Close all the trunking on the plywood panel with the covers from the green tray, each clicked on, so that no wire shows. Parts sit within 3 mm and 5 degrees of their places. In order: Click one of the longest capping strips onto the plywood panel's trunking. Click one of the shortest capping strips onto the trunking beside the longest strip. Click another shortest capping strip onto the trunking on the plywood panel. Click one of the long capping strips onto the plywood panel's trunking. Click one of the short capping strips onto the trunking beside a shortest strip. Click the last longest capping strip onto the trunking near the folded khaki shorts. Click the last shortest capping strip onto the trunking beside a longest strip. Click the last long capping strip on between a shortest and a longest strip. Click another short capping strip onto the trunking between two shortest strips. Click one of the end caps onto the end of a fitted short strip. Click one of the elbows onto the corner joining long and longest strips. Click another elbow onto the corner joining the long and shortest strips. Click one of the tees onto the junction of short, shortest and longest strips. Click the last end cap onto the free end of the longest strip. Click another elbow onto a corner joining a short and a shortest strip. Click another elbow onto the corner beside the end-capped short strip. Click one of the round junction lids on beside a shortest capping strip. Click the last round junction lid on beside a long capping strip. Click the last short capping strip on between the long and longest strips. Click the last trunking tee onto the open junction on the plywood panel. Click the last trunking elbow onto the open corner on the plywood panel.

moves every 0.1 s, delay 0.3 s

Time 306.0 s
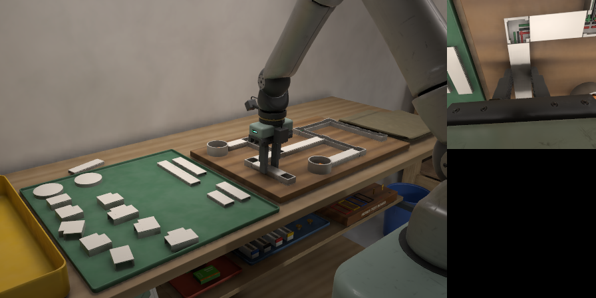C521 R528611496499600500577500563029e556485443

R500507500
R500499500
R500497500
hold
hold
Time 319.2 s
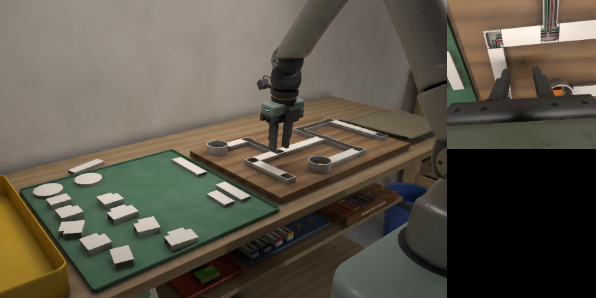C521 R530600501497600504578500563037e563480439

R464502464
R464503464499500499500
R465506465
R467511468498500500500
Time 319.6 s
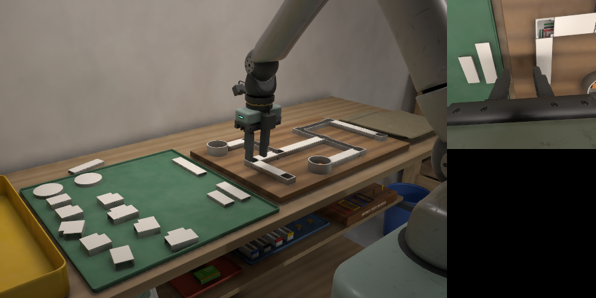C521 R514600485499600502578500562037e555479432

R473515473
R483517483
R492515492
R498509498
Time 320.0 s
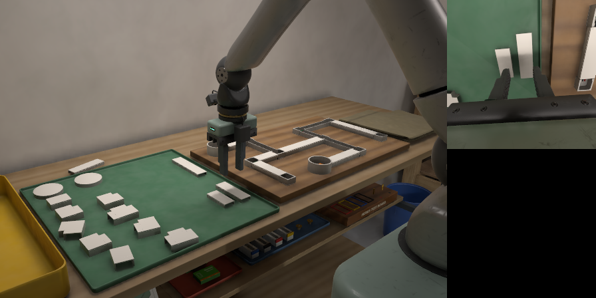C521 R500604471499600500578500562037e547482428

hold
hold
hold
R500510500500499499500
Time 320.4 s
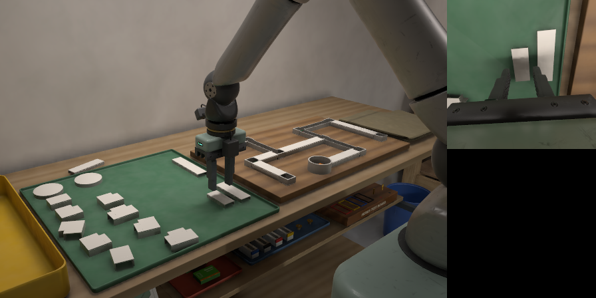C521 R496609467499600500578501562037e544484429

R500520500
R500521500500500499500
R501515500
R501508500
